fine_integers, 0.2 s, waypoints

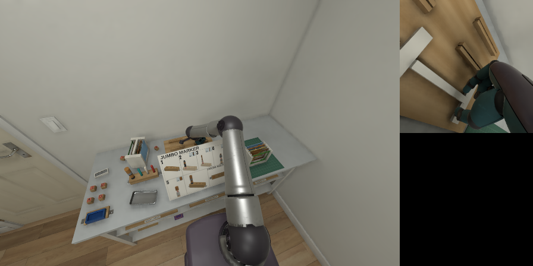R 667 18 55, -29 -46 -84, 95 -1 -32, 16, tips 15 25 125, 15 69 125, 6 43 74, -10 41 66, -21 39 60. Base. Camera 24 141 857, 70 -11 -71, -15 -99 0
66689,1823,5513,19838,21330,-8455,1584,1455,2522,12462,1531,6882,12548,590,4329,7403,-971,4071,6623,-2143,3925,5973,0,0,0

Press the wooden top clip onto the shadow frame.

66642,4622,5237,19725,21328,-8414,1587,1466,2498,12465,1463,6923,12550,580,4317,7399,-972,4074,6638,-2096,3933,5908,20,-48,0
